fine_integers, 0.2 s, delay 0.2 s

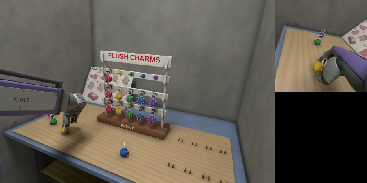R 534 211 35, -18 14 -97, 59 81 1, 32, tips 15 24 122, 24 70 123, 6 70 123, -8 28 65, -17 31 57. Base. Camera 16 -500 515, 84 46 -30, 49 -87 4
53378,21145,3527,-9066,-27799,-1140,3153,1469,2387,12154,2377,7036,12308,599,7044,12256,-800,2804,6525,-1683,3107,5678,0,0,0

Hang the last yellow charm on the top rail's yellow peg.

53335,21171,3344,-10246,-27404,-1250,1666,1592,3421,11921,2268,6317,12196,588,6579,12139,-806,2873,6343,-1647,3116,5728,-6,-21,-1
